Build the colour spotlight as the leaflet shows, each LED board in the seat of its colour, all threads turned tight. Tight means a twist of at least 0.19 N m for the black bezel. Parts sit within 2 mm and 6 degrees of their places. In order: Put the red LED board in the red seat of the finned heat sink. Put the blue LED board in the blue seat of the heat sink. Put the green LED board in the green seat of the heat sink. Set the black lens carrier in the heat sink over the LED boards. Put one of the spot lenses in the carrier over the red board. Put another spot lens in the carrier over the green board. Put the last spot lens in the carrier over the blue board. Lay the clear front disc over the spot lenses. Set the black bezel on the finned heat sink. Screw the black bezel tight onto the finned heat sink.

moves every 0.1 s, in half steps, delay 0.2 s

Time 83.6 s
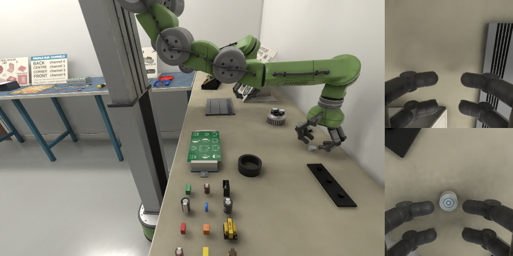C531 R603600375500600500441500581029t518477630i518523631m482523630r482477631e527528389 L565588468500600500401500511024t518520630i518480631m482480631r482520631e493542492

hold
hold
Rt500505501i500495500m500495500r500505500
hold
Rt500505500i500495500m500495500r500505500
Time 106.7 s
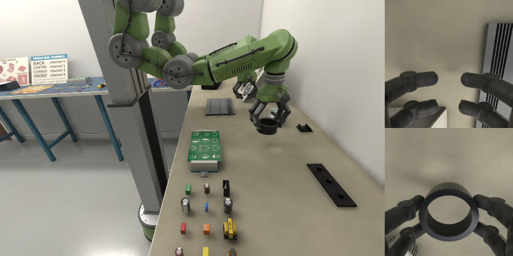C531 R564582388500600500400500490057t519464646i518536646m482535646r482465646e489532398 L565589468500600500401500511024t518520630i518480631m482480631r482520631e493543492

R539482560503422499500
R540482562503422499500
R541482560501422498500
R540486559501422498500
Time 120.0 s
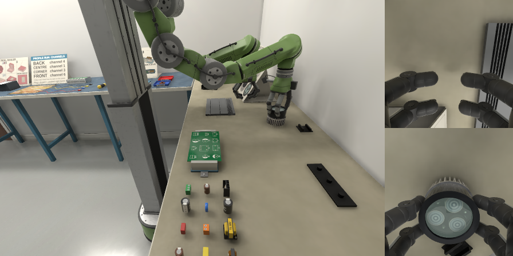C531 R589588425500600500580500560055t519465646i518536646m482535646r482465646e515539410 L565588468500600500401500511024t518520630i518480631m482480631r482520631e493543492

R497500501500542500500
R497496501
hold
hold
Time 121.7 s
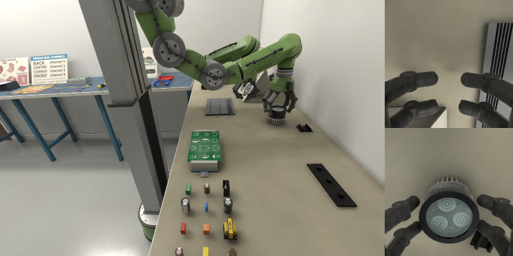C531 R589588426500600500598500521070t519457646i518543646m482543646r482457646e515540410 L565589468500600500401500511024t518520630i518480631m482480631r482520631e493543492

R498496499501474498500
R499494502501446498500
R497496501500418500500
R497498501498400499500
R498500499498392499500
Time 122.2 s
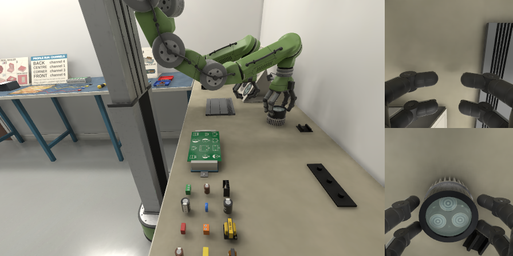C531 R589587426501600501592499539070t519457646i518543646m482543646r482457646e515539410 L565589468500600500401500511024t518520630i518480631m482480631r482520631e493543492

R498498499500392500500
R497498501500392500500
R497500501500390500500
R498498499498390499500
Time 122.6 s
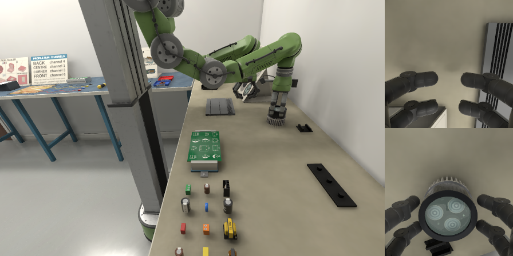C531 R589587426500600500539499592070t519457646i518543646m482543646r482457646e515538410 L565589468500600500401500511024t518520630i518480631m482480631r482520631e493543492

R498498499498390499500
R497498501500390500500
R497498501500392500500
R498498499500392500500
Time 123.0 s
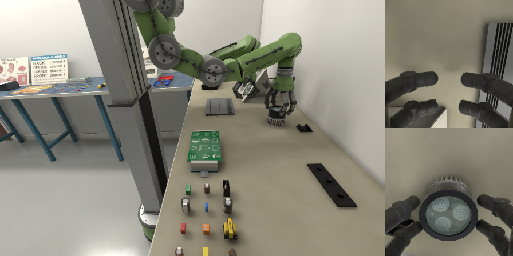C531 R589587426500600500460500592070t519457646i518543646m482543646r482457646e514536410 L565589468500600500401500511024t518520630i518480631m482480631r482520631e493543492

R498500499498390499500
R498500499498390499500
R497498501500390500500
R497496501501392498500
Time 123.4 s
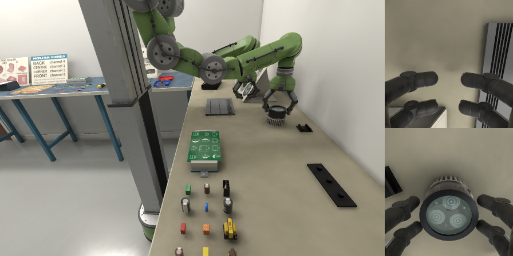C531 R590587426500600500406500535070t519457646i518543646m482543646r482457646e514534410 L565589468500600500401500511024t518520630i518480631m482480631r482520631e493543492

R497498501501392498500
R497500498498390499500
R498498499498390499500
R497498501500390500500
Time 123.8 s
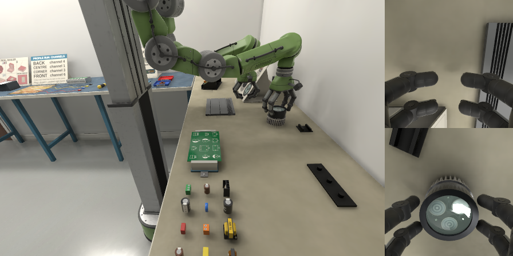C531 R589587426500600501406501466070t519457646i518543646m482543646r482457646e514531410 L565589468500600500401500511024t518520630i518480631m482480631r482520631e493543492

R497498501500394500500
R498500499500408500500
R498500499500428500500
R498498499501460498500
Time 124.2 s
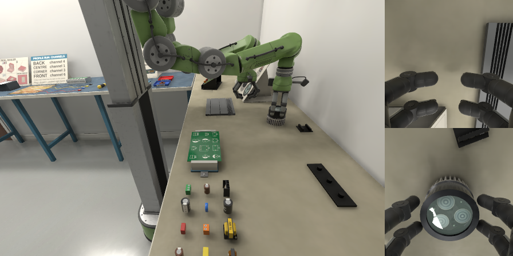C531 R589587426500600500468500405070t519457646i518543646m482543646r482457646e514529410 L565589468500600500401500511024t518520630i518480631m482480631r482520631e493543492

hold
hold
Re503480502 Le503502499
hold
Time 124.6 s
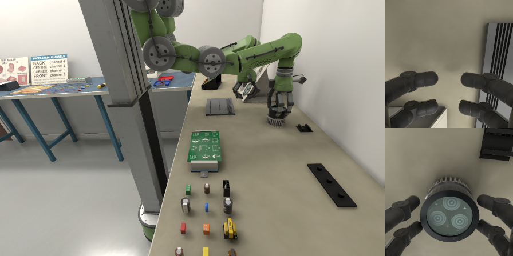C531 R589587426500600501502501400070t519457646i518543646m482543646r482457646e513528410 L565589468500600500401500511024t518520630i518480631m482480631r482520631e493543492

R497498501499500502500t500506500i500494500m500494500r500506500
R497502501t500512500i500488500m500489500r500511500
R497502501m500488500r500512500
R497506501t500505499i500491499m500491499r500509499
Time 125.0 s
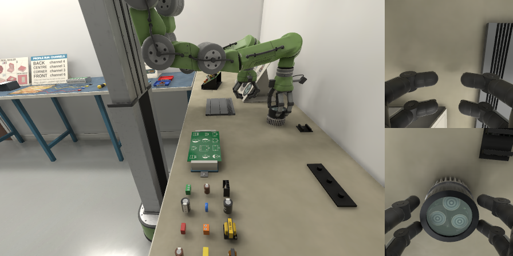C531 R589587426500600500501500400068t519458646i518542646m482543646r482457646e514525410 L565589468500600500401500511024t518520630i518480631m482480631r482520631e493543492

R497508501500514500500t499513497i500478495m500478495r500520495
R497508501500540500500t499523494i500465489m500465489r500533490
R497508501500570500500t500524493i500463488m500463488r500535489
R497508501499594502500i500464489m500464489
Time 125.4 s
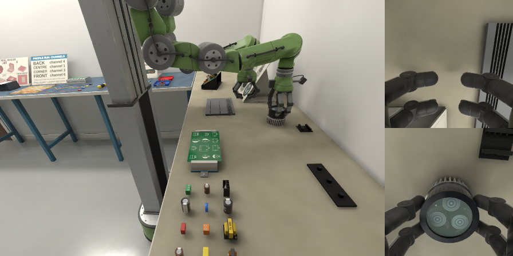C531 R589588426500600500498500400057t519464646i518537646m482537646r482464646e514525410 L565588468500600500401500511024t518520630i518480631m482480631r482520631e493543492

R497508501499606502500
R497508501500610500500t499523494
R497508501500610500500
R497508501500610500500
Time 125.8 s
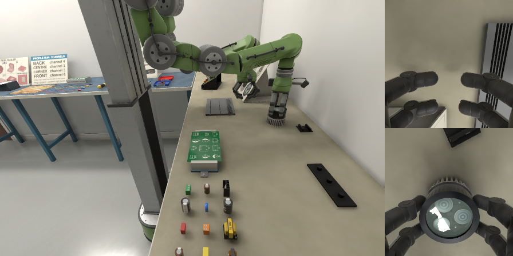C531 R590588426500600500440500420055t519466645i518536646m482536646r482465646e514528410 L565589468500600500401500511024t518520630i518480631m482480631r482520631e493543492

R497508501500612500500
R496508502500612500500
R496508502500610500500
R496508502500610500500
